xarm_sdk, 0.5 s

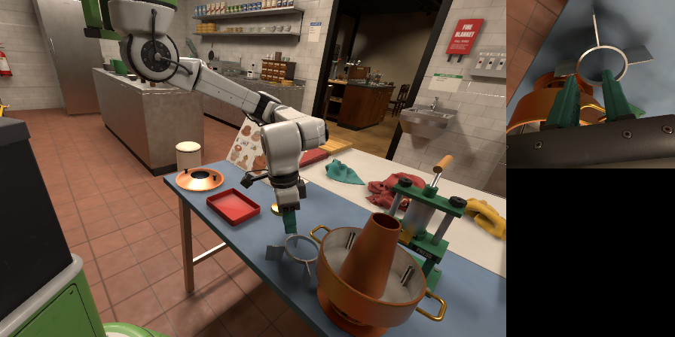R 270 -398 153, 7 -24 -97, 96 26 1, 30. Base. Camera -207 -392 525, 88 19 -44, 24 -97 8
arm.set_servo_cartesian([270.1, -398.0, 153.2, 179.7, 14.2, 105.3])
arm.set_gripper_position(274)
base.move(0.0, 0.0, 0.0)

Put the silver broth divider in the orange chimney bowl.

arm.set_servo_cartesian([281.3, -370.2, 95.9, 179.6, 14.1, 105.2])
base.move(0.0, -0.1, 0.0)
